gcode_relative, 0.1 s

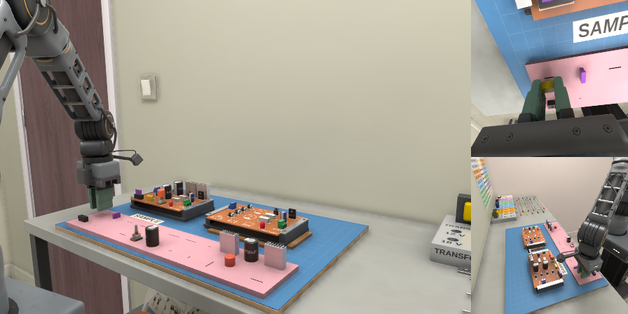R 482 179 50, 0 0 -100, -17 -99 0, 17. Base. Camera -141 -496 306, 88 44 -17, 44 -90 -1

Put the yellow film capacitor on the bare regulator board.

G91 G1 X0.5 Y-7.8 Z5.1 A0.0 B0.0 C0.0 S0.2
